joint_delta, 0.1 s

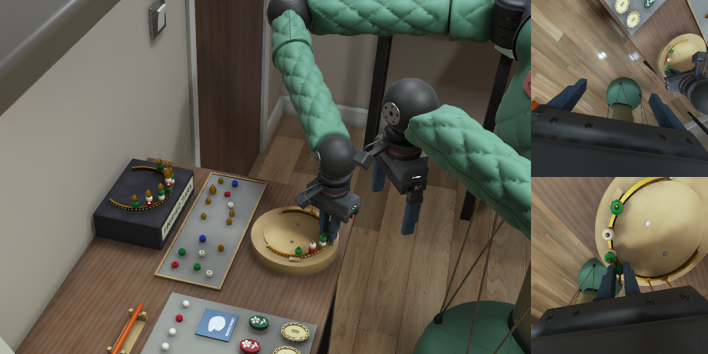R joints 84 34 -99 119 -101 81 -126, 615 -23 858, 0 0 -100, 53 -85 0, 15. L joints 99 55 -85 126 -79 97 -108, 607 207 1120, 0 0 -100, 0 -100 0, 110. Torso joints 661. Base. Camera 1145 1067 1948, -26 -74 -62, -95 31 3

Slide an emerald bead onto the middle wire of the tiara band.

R500500500500500500500515 B500500500
